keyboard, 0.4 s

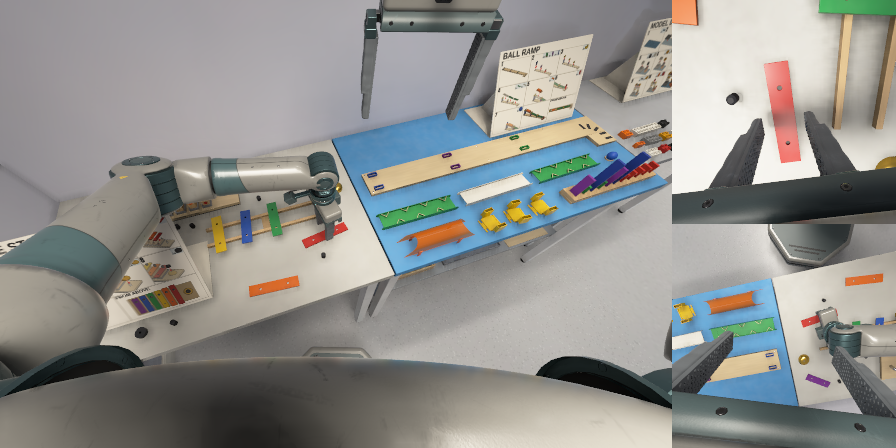R 118 271 383, 0 100 0, -100 0 2, 128. L -35 716 420, -1 100 0, -45 -1 89, 52. Base. Head 1 58. Camera 1539, 0 85 52, 100 0 0

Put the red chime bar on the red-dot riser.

L> a2 f1
